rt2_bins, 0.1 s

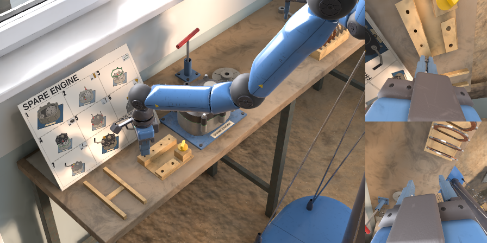R 440 -356 187, 0 0 -100, -91 -42 0, 64. L 510 413 58, 0 0 -100, -82 58 0, 9. Base. Camera -382 1313 1402, 46 -56 -70, -78 -63 0

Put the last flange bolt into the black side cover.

0 128 128 128 128 128 128 81 129 128 139 128 128 128 255 128 128 128
